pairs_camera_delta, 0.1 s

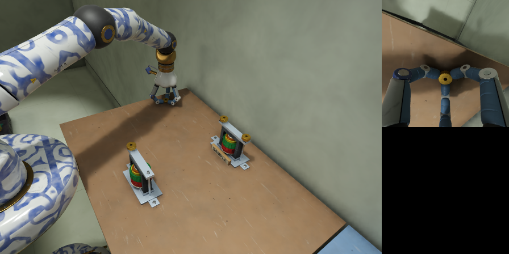R -102 -102 1025, -6 77 63, 90 -23 37, 21, tips 0 -20 132, 17 9 132, -14 8 132. Base. Camera 1430, 6 -77 -64

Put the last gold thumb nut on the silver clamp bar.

position x=+0 y=+0 z=+0 grip=-15 thumb thumb_x=+0 thumb_y=+4 thumb_z=-2 index index_x=-7 index_y=-4 index_z=-4 middle middle_x=+6 middle_y=-4 middle_z=-4 | base forward=+0 left=+0 turn_left=+0.0
